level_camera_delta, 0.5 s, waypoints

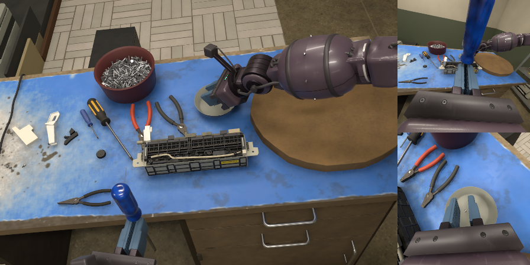R -55 753 667, -68 67 31, 41 -1 91, 20. L -162 566 238, 16 1 99, 99 0 -16, 4. Camera 801, -9 80 59, 99 11 0

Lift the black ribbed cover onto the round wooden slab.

R500454499 L500500500500500500496
